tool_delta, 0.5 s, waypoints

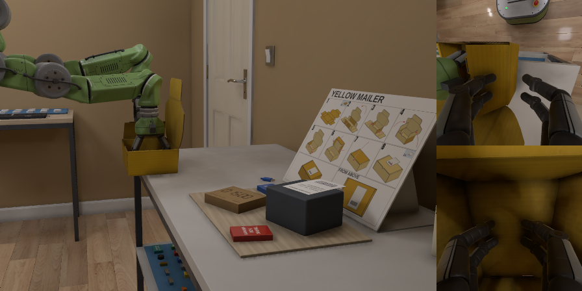R -217 326 1440, 1 100 1, -96 1 -28, 42, tips 18 -31 147, 18 28 146, -18 27 146, -18 -28 147. L -261 227 1585, 9 94 -33, -26 34 90, 43, tips 19 29 146, 18 -30 147, -18 -38 147, -18 29 146. Base. Camera 1123, 0 18 98, 100 0 0

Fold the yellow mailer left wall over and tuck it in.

R501502511499500500501t500501500i500501500m500502501r500492502 L499484525500500500501t500500500i500500500m500504500r500501501 B500500500
